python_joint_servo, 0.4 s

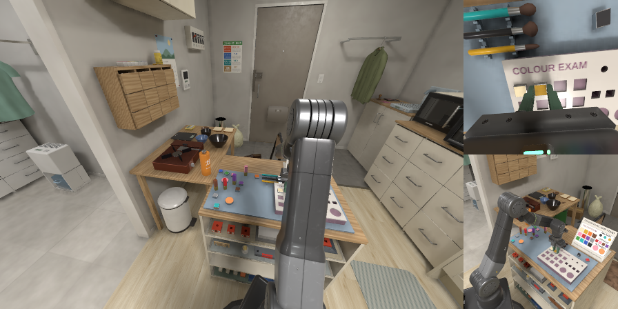R joints -25 39 83 0 58 0, 554 155 60, 0 0 -100, 41 -91 0, 25. Torso joints 335. Base. Camera -95 53 639, 69 50 -52, 58 -81 0
arm.servo_j([-0.430, 0.688, 1.445, -0.002, 1.009, 0.006])
arm.gripper.move(0.025)
torso.move(0.335)
base.move(0.000, 0.000, 0.000)

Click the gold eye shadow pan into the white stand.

arm.servo_j([-0.430, 0.706, 1.453, -0.002, 0.982, 0.006])
arm.gripper.move(0.000)
